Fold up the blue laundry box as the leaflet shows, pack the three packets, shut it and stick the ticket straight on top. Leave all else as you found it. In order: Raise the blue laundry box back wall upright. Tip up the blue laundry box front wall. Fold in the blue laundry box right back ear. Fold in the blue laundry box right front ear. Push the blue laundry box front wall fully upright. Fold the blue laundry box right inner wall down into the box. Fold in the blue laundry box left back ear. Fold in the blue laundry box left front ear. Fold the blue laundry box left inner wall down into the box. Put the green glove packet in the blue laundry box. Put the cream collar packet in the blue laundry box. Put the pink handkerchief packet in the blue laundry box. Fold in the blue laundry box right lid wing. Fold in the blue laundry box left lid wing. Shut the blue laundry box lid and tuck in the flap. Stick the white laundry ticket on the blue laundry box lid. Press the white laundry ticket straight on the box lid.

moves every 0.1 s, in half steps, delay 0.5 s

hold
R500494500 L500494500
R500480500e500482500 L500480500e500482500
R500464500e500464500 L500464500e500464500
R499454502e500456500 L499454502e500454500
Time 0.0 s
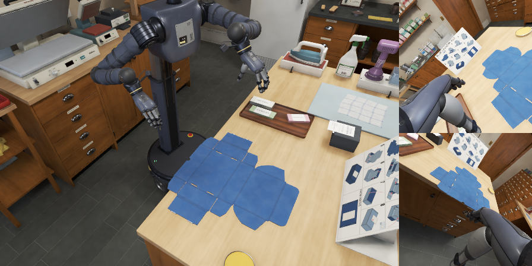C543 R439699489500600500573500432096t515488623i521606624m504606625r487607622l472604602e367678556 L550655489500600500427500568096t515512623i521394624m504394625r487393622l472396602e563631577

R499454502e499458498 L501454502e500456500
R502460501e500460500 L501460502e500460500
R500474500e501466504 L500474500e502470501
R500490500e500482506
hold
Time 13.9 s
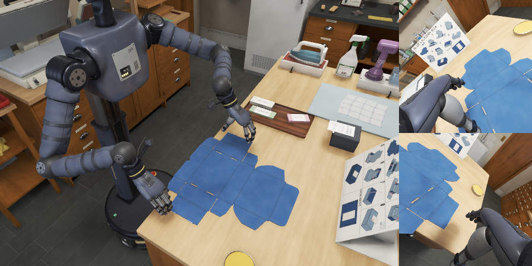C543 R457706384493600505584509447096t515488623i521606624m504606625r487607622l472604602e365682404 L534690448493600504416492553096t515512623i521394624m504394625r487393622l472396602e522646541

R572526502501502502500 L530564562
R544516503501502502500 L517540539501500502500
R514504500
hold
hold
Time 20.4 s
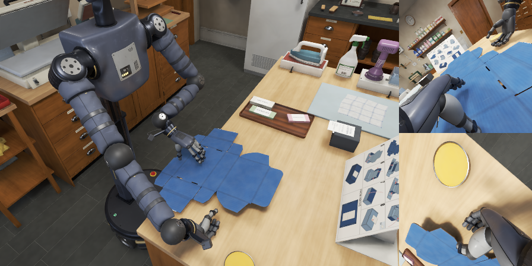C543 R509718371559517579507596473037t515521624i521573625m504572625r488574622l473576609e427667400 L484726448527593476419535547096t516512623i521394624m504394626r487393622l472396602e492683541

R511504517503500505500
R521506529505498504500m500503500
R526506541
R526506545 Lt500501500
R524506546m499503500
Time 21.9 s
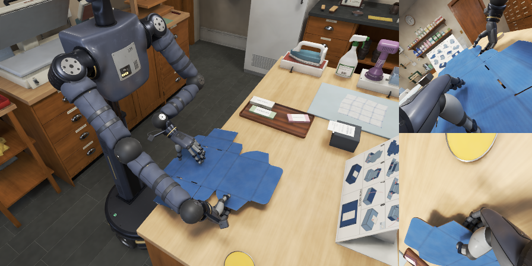C543 R521718387559519578504596474037t515521624i521573625m504573625r488574622l473576609e432670410 L484726448527593476419535547096t515512623i521394624m504394626r487393622l472396602e491683541

Rt500505500i500493500m500495500r500495500l500495500 Lt500501500
Ri500494500m500495500r500495500l500495500
Rt500505500i500493500m500494500r500495500l500495500
Rt500505500i500494500m500495500r500495500l500495500
Rt500505500i500493500m500495500r500495500l500495500
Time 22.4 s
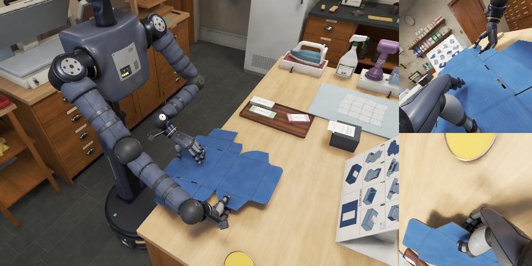C543 R521719387559518579504597475028t515525625i521569626m504566625r488568622l473571609e432670410 L484726448527593476419535547096t515512623i521394624m504394626r487393622l472396602e491683541

Rt500505500i500493500m500494500r500494500l500495500
Rt499505500i500493500m500495500r500494500l500495500
Rt499506500m500495500r500494500l500495500
Rt500506500i500497499r500495500l500495500 Lt499500500
Rt501506498i500495498m500498499r500493500l500492500
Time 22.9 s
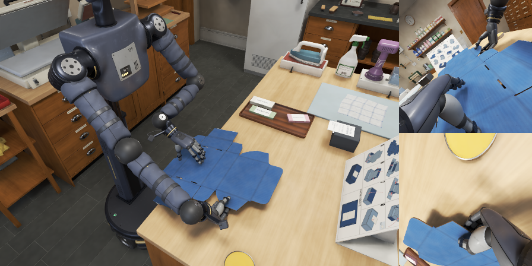C543 R521719387559518579504597475011t515532625i521558626m504558626r488560622l472562609e432670410 L484726448527593476419535547096t515513623i521394624m504394626r487393622l472396602e491683541

Rt501512495i499492497m500497498r500498499 Lt499499500
Rt502518492i499489496m500496497r501496498 Lt500499500
Rr501496498
Rt502518493i499489496m500496498r501497499
hold
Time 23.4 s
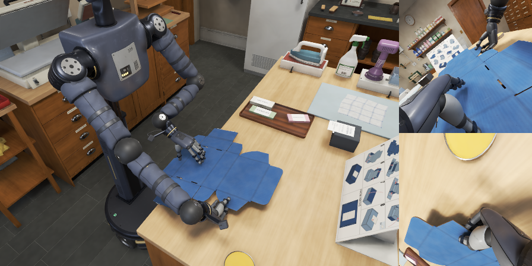C543 R521719387559518579504597475000t515537626i521552626m504552626r487552622l472555609e432670410 L484726448527593476419535547096t515513623i521394624m504394626r487393622l472396602e491683541

Rr500497498
hold
hold
Lt500499500
Lt500498500
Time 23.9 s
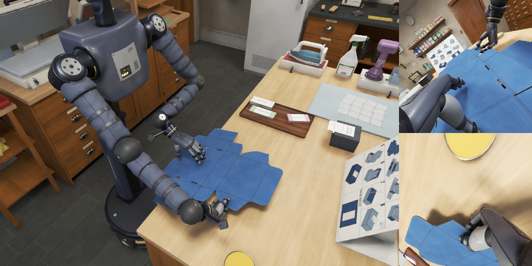C543 R520719387559518579504597475000t515538624i522551626m504551625r488551622l472549609e432670410 L484726448527593476419535547096t515513623i521394624m504394626r487393622l472396602e491683541

Lt500498501
Lt500497501
Lt500496501
hold
Lt500496501
hold
L512500490510502515500t501496501e517488489
R500500500498500497500 L531498478523502537500t501497500e534474476
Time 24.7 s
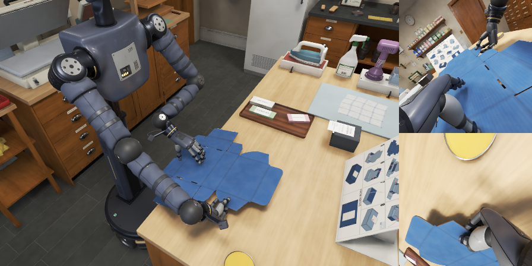C543 R521719387559518579504597475000t515538624i521550626m503551625r487551622l472549609e432670410 L484726448527593476419535547096t515512623i521394624m504394626r487393622l472396602e491683541

R498500501490496480500 L531500478531504549500t501500500e535472473
R495500503482490460500 L518510487531504549500t499504499e526478477
R493498504484492463500 L507514496521502534500t499504500m501499500
R497496502491496482500 L498512501511502517500t499503500m501499500
hold
Lm502500501
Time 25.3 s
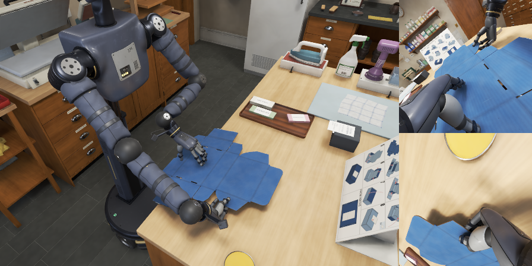C543 R520718387559518579505596474000t515538624i521550626m503551625r487551622l472549609e432671410 L486727446515598484416521550096t516508624i521394624m504394626r487393622l472396602e495680539

hold
hold
R493484507494494483500 Lm503499502
R486466511486486466500
R479458516481484462500 Lm503499503
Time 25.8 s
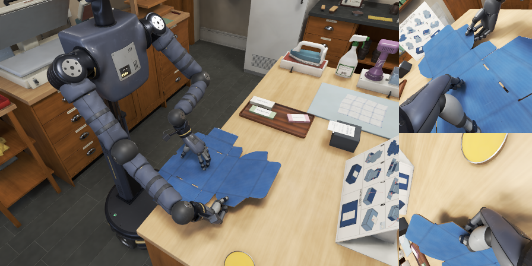C543 R519718388559513580528589465000t515538624i521550626m503551625r487551622l472549609e427677414 L488726445492600499415494553096t515512623i521394624m503393624r487393622l472396602e499677535

R476458515479484463500e463530521
R473462517478484464500e451530509 Lm503498502
R470466519477484463500e440528502
R467468523475486464500t500518493m501496498e435524498 Lm504498501
R464470522473486465500e432522498
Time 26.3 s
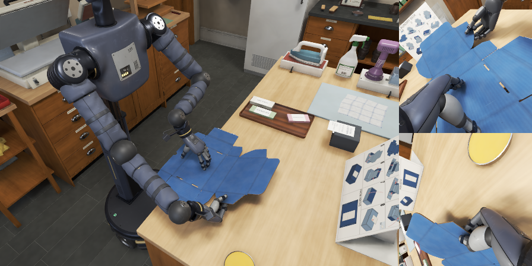C543 R518714389557510582540583462000t516538624i521550626m503551625r487551622l472549609e425680417 L488726445492600498415494553096t515512623i521394624m503394624r487393622l472396602e499677535

R461474525471490466500e429522500
R460480527470494467500e423522506
R459484528470494467500e426518511
R457486529470494467500e429514514
R455494531470496467500e435516529
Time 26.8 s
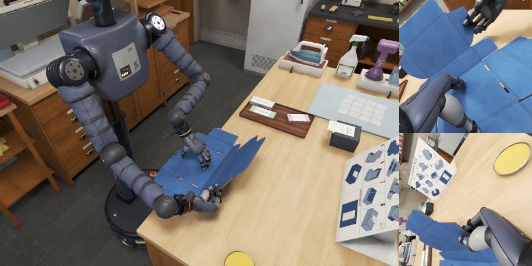C543 R510704393550511586569555453000t516538624i521550626m504551625r487551622l472549609e411687419 L488726445493600498415495552096t515512623i521394624m503394626r487393622l472396602e499677535

R454500532470498467500e443516541
R454502532468500468500e441512537
R457504529471500469500e445506532
R473506517481498481500
hold
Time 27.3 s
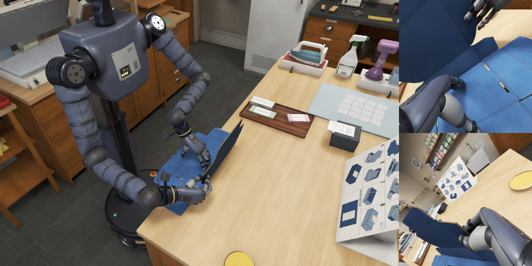C543 R499697400550520584583516447000t515538624i521550626m504551625r487551622l472549609e392692421 L488726445493600498415495552096t515512623i521394624m504394626r487393622l472396602e499677535

Rr501496498
R503504498500500500500
Lm503498500
hold
L498516504
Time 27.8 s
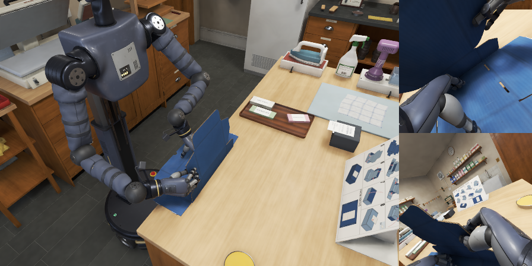C543 R488697407556527578583479448000t515538624i521550626m504551625r487551622l472549609e379695430 L488726445493600498415495552096t515512623i521394624m504393626r487393622l472396602e499677535

L496498519
L495478541t500492501i500504501m501505501r500504500l500503502
R501504502 L512466564t500484501i500512501m498515500r500512500l500509505
R498504504 L526466583t500485501i500513501r500512500e528472582
R495506503497500499500 L535470594t500488500i500512500m499511500r500512500l501509504e529464595
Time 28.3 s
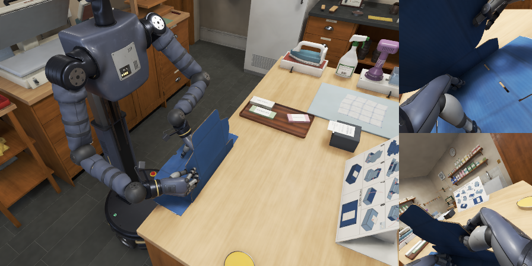C543 R488697407556527578583479448000t515538624i521550626m504551625r487551621l472549609e379695430 L488726445493600498415495552096t515512623i521394624m504393625r487393622l472396602e499677535

R497506502 L542472592500502500500t500487500i500511500m499512500r500512500l501510503e525456600
R497506502497500499500 L554478582501516502500t500487500i500511500m500512500r500512500l500510502
R495506503496500498500 L568482570501530502500t500487500i500511500m500512500r500512500l500512501
R495506503496500498500 L581484565503538501500t500489500i500512500m500512500r500512500l500512500
R495506503496500498500 L583488564504542502500t500491500i500512500m500512500r500512500l500512500
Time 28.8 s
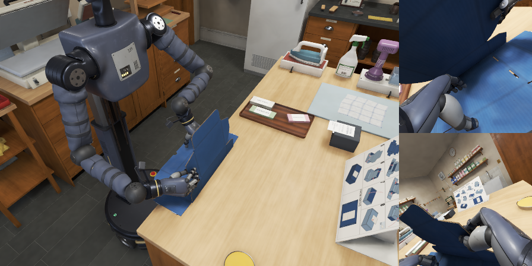C543 R488697407556526578583478448000t516538624i521550626m504551625r487550621l472549609e379695430 L491719461490599500416492553076t515497624i521407626m504405625r488405622l472404607e502674548

R495506503496500498500 L586488561502542503500t500491500i500512500m500512500r500512500l500512500
R495506503495500496500e488498500 L584486558501544502500t500499500i500502500m500501500r500506500l500505500
R493508504495502496500e483498496 L580486551501546502500t501486496i500508498m500504499r500505500l500505500
R492508505494502494500e483498499 L572488539501548502500t500499500i500502500m500502500
R486510509492500491500 L557492509503554501500t501487497i500509498m500506499
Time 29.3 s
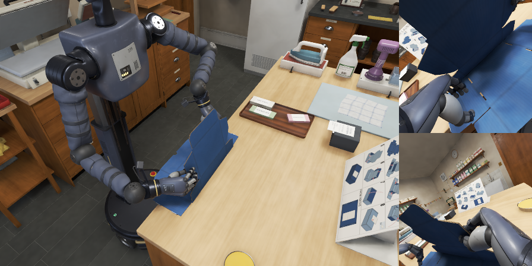C543 R487697408557527578582475449000t516538624i521550626m504551625r487550621l472549609e378695431 L508714481490599503430490571040t515479624i521425626m504423625r488424622l473422609e509657575

R483514511488500489500 L544496477503562501500t499504502i500500501m500502501
R481516512487502487500e483502518 L536498463504566502500t500495499i500504499m500502499
R481516512486502485500e479498511 L535498461504566502500t501485495i500508498m500505499
R481516512486502485500e482500513 L535496461502566503500t500504501i500498501m500501500
R481516512487502487500t498518493r501497499e484500512 L535496461501566502500
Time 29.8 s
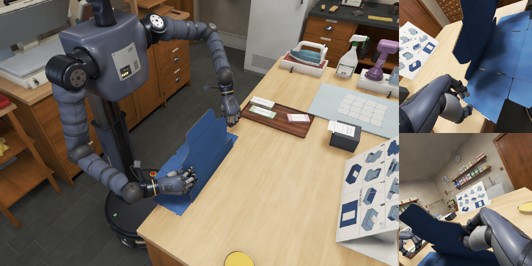C543 R485697409559527576580468449000t516538624i521550626m504551625r487550621l472549609e375695432 L529710495491599509465488593020t515469623i521435625m504432625r488434622l472432609e510638588

R481516512487502487500e482498509 L536498463501566502500
R483516511486502485500e486498511 L530498462503562501500i500498500
R485514510489502486500e491500513 L504502450503546501500
R486514509491502489500e493500511 L472506437502528499500
R488514507489500490500e494500506 L450510428502512499500
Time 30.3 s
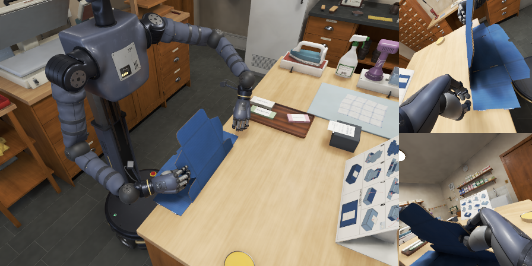C543 R480700413564527572574451453000t516538624i521550626m504551625r487550621l472549609e371695436 L540709486496599516524485596010t516462622i521440625m504436625r488434622l472433609e518640573

R488512507489500490500e493498504 L436510422
R490512506492502491500e492498503 L433510420
R492512505493502493500e491498501 L433510420
R495508503e492498495 L434508418
R498506501497500499500e492498491 L435506416
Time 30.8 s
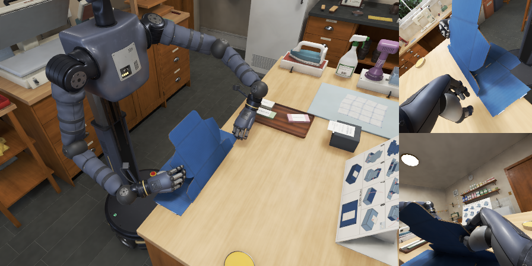C543 R476702415568526569566438458000t515538624i521550626m504551625r488551622l472549609e368695439 L540710472503598518561484577021t515471625i521436625m504435625r488434622l472433609e522643550

R498504501e494498494 L437508415
R498504501499500498500e497498499 L438508416
R500504500 L438506416
L439506422
L461506454
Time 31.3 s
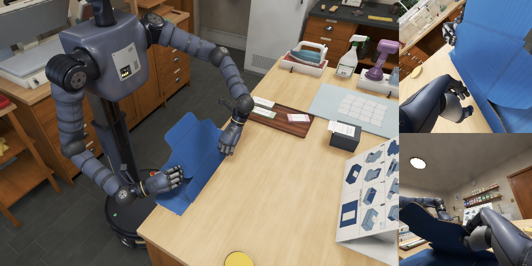C543 R474704417570525567562432461000t515538624i521550626m504551625r488551622l472549609e366695439 L522712451503598518562484577021t515471625i521436625m504435625r488434622l472433609e521646535

L488502484
hold
hold
hold
R497506502497502499500 L492510505498504501500
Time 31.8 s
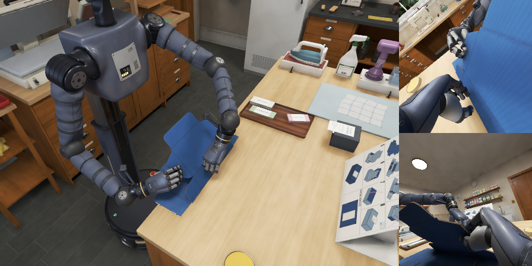C543 R473705417570525567561430462000t515538624i521550626m504551625r488551622l472549609e365694438 L505714429503598518562484577021t515471625i521436625m504435625r488434622l472433609e515649515

R493510504495504496500 L482522509
R488514507492504491500 L481524512500504500500e499508510
R485520510490504488500e496500512 L484522512500502500500e501506509
R481524512489504486500t500518494m500497499e493498504 L486522511
R481526512489502486500e499500506 L484530512
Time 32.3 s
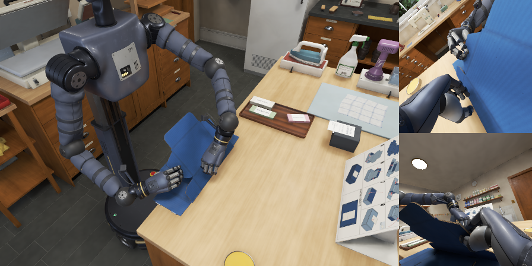C543 R473705417570525567561430462000t515538624i521550626m504551625r488551622l472549609e365694438 L505714428503598518562484577021t515471625i521436625m504435625r488434622l472433609e514649513

R483524511489502486500e506504510 L485534514i501496501
R488522507490502488500 L489534512i501492503
R498516504494502494500 L494528509i501488504
Li501485505
Rt501519493m501496498r501495498 Li502481506
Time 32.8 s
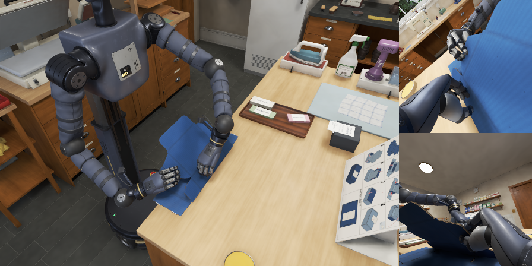C543 R469709420575522563552421466000t515538625i521550626m504552625r488551622l472549609e365694441 L501719430503599516563486576019t515471625i520440624m504435625r488434622l472433609e514651516

L496520509i502479506
Li502477506
Li502475506
Li502473506
R504504500 Li502472506
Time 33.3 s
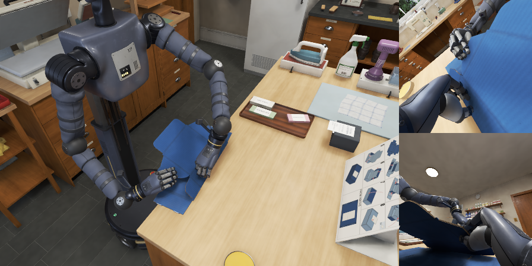C543 R467712421577520561545416470000t515538625i521550626m504552626r488551622l472549609e366695443 L499721431503599516563486576016t515471625i520446621m504435625r488434622l472433609e513653516

Li502470505
Li502469505
Li502468505
Li502467504
Li503466504
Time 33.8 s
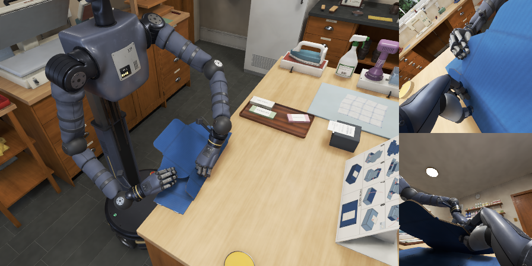C543 R467712421577520561545416470000t515538625i521550626m505552626r488551622l472549609e366695443 L499721432503599516563486576017t515471625i521444623m504435625r488434622l472433609e513653516

Li503466503
Li503465503
Li503464502
Li502463502
Li502462502
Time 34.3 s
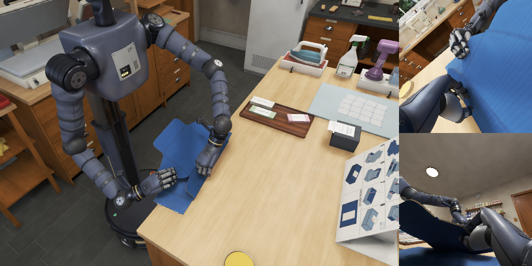C543 R467713421577520561545416471000t515538625i521550626m505552626r488551622l472549609e366695443 L500721432503599516563486576018t515471625i521442624m504435625r488434622l472433609e513653517

hold
hold
hold
Li503464501
hold
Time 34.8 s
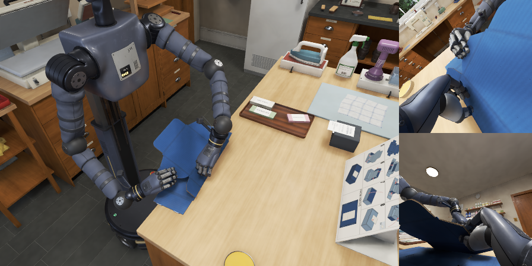C543 R466713421577520561545416471000t515538625i521550626m505551626r488551622l472549609e366695443 L500721432503599516563485576019t515471625i521439624m504435625r488434622l472433609e513653517

hold
Rt502519493
Li503467502
hold
hold
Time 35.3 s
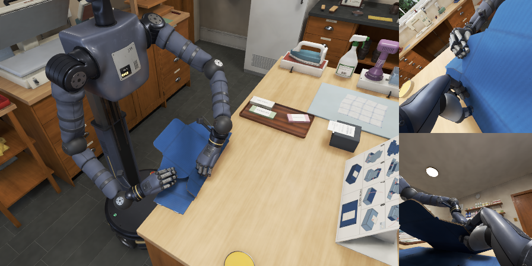C543 R466713421577520561546416471000t515538625i521550626m505551626r488551622l472549609e366695443 L500721432503599516563485576020t515471625i521437624m504435625r488434622l472433609e513653517

Li504468501
Li504468501
hold
hold
hold
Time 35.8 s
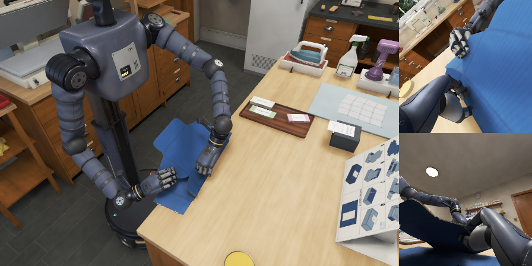C543 R466713421577520561546416471000t515538625i521550626m505551626r488551622l472549609e366695443 L500721432503599516563486576021t515471625i521436625m504435625r488434622l472433609e513653517

Li503469502
hold
Li503470502
hold
hold
